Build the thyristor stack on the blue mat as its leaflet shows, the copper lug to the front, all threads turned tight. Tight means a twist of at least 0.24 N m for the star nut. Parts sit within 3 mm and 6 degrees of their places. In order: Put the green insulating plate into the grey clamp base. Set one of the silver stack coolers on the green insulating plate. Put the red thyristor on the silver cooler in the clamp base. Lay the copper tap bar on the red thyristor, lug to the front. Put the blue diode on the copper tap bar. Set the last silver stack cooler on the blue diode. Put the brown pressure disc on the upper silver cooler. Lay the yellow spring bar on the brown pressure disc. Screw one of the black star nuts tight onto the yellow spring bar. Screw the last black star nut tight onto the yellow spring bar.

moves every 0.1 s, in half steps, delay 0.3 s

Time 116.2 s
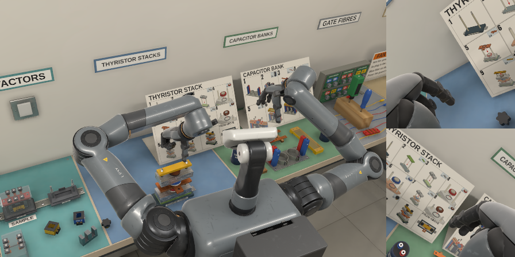C538 R583702537501600500460500592096t517487622i529606623m506607625r482607621e653708474 L496729508495600494578500437049t517498623i528408625m506457575r487460567e444673447

L498540546492466508500t500496500i499506500e570504540
L498560529492466508500t500498500i500504500e561518536
L500574516493468506500e553534535
L500586508491468506500t500498500e550542532
L498590502491466506500i500503500e550550532
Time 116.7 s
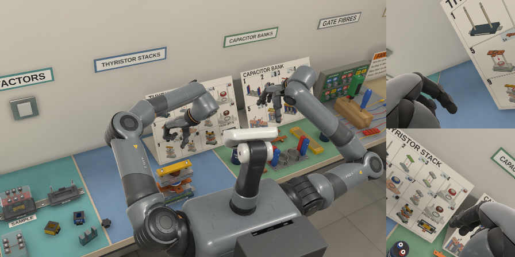C538 R583702537501600500460500592096t517487622i529606623m506607625r482607621e653708474 L496738523492598482594501466030t517486623i526422625m506457575r487460567e464672459

L498586500491468506500t500494500i499508499m500500498r500500498
L500580500493472506500t500499500i500501500m500499500r500501500
L500562500495478505500i500497500m500500501r500500501
L500540500497486503500r500500501
L500520500498492500500
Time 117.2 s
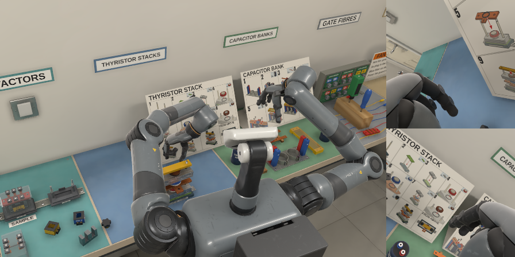C538 R583702537500600500460500592096t517487622i529606624m506607625r482607621e653708474 L496758524494596472600504492023t517482623i526428624m506456574r487460566e474683466

hold
hold
hold
hold
L493510495
L486522493500502500500
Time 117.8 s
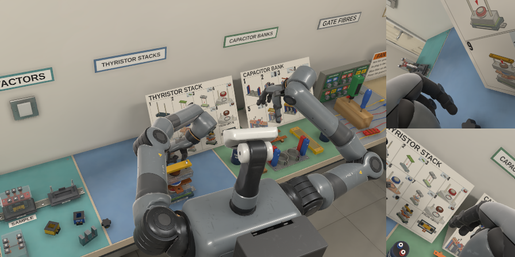C538 R583702537500600500460500592096t517487622i529606623m506607625r482607621e653708474 L496766524495595469600506502027t517483623i526424625m506457575r487460567e479692468

L486530493
L490530494t500497500i500502500
L497530497t500495500i500504500
L500526500t500495500i500504500
L500514500t500496500i500504500
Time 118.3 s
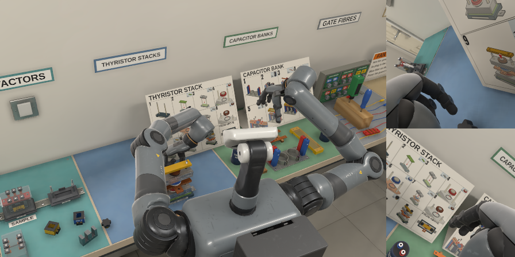C538 R583702537500600500460500592096t517487622i529606624m506607625r482607621e653708474 L494771522495595470600506501027t517483623i526424625m506457575r487460567e477693468

L500504498t500496500i500504500
Li500504500
Lt500496500i500504500
Lt500496500i500504500
Lt500498499i500502499
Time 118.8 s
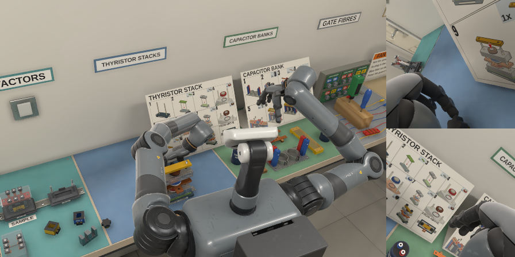C538 R583702537500600500460500592096t517487622i529606623m506607625r482607621e653708474 L493775522494595470600506501016t517476623i526431625m506457575r487460567e477696468

Lt501490497i499510497m500500498r500500498
Lt502482495i499517494m500500497r500500497
Lt502481495i498519494m500500497r500500497
L500500500t503481495m500500497r500500497
L500496500m500500497r500500497
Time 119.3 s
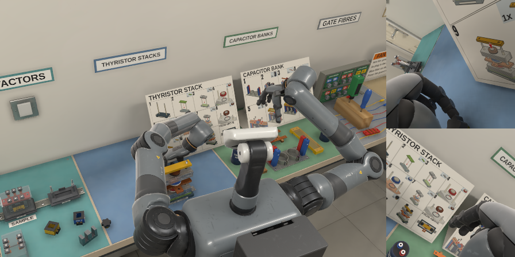C538 R583702537500600500460500592096t517487622i529606623m506607625r482607621e653708474 L494775522494595470600506501013t516474623i525433624m506456573r487460565e477696468

L500480500m500500497r500500497
L500458500t505481495m500500497r500500497
L500432498500504500500
L502408498500510500500m500500497r500499497e493428487
L505396493500514500500e500410482
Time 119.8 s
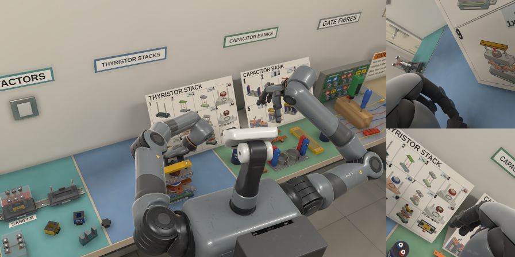C538 R583702537500600500460501592096t517487622i529606624m506607625r482607621e653708474 L493771522495595470600506501012t515473623i525434624m506456568r487460560e477694468

L509394484500516500500m500500497e502402473
L518400469500516500500m500499498r500499499e505404466
L523406458500516500500e507406459
L528418449498516500500e507418457
L531434444498516500500e502436463
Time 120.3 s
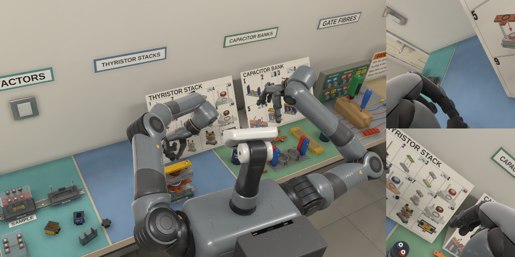C538 R583702537500600500460501592096t517487622i529606624m506607625r482607621e653708474 L496745519491595471599506488012t516473623i525433624m506456564r487458557e476670462

L531464446498512500500e498458472
L528488451500508500500
L520500463500506500500
L515500476498504500500
L507500486498502500500
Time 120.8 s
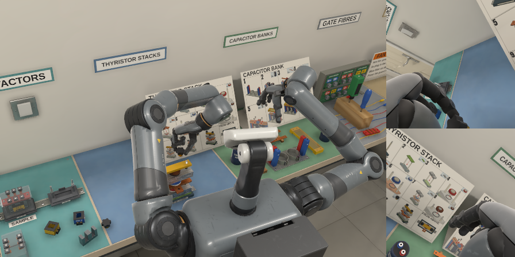C538 R583702537500600500460500592096t517487622i529606623m506607625r482607621e653708474 L503731504487595473597507476013t516473623i525433624m506455564r487458557e476655452

hold
hold
hold
L509504504
L518508506498500500500
